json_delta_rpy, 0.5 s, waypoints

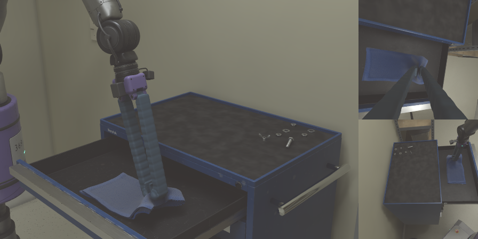R 660 -439 930, 20 -20 -96, 68 -68 29, 6. Camera 751 -1533 1530, -2 94 -35, 100 1 -2

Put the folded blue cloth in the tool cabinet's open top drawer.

{"arm": {"position": {"x": 21.4, "y": -20.6, "z": -31.1}, "rotation": {"roll": -2.0, "pitch": -2.4, "yaw": 0.0}, "grip": 0.00}}
